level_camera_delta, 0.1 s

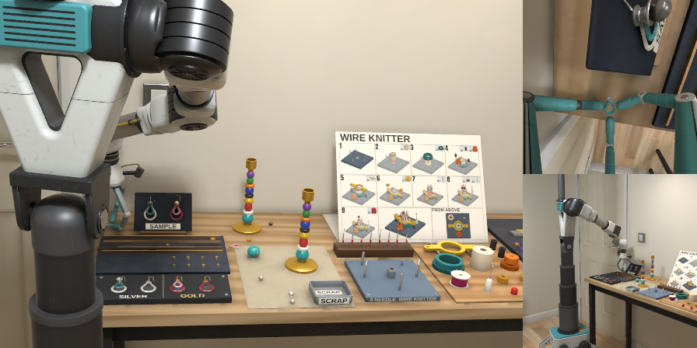R -355 741 1552, 1 100 4, -21 4 -98, 25, tips 0 -19 167, 16 10 167, -16 9 167. Base. Camera 720, 2 33 94, 100 -7 0

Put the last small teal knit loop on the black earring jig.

R500501500500500500500t500501500i499500500m500499499 B500500500
